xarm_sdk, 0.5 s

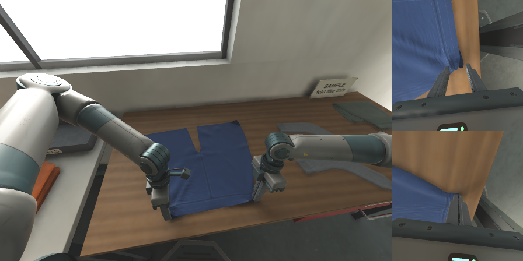R 357 -233 829, -25 4 -97, -95 -23 24, 2. L 295 115 839, -23 -4 -97, -95 -19 24, 45. Base. Head 2 46. Camera 136 2 1438, 69 2 -72, 4 -100 0
right.set_servo_cartesian([356.5, -232.7, 829.3, 166.3, 5.6, -77.9])
right.set_gripper_position(12)
left.set_servo_cartesian([294.8, 115.1, 839.1, 166.4, 0.1, -79.0])
left.set_gripper_position(302)
base.move(0.0, 0.0, 0.0)
head.move(2.0, 46.0)

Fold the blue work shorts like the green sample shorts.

right.set_servo_cartesian([356.6, -232.5, 829.6, 166.2, 5.6, -77.9])
right.set_gripper_position(0)
left.set_servo_cartesian([324.4, 111.6, 906.6, 171.0, 1.6, -65.0])
head.move(2.2, 46.0)
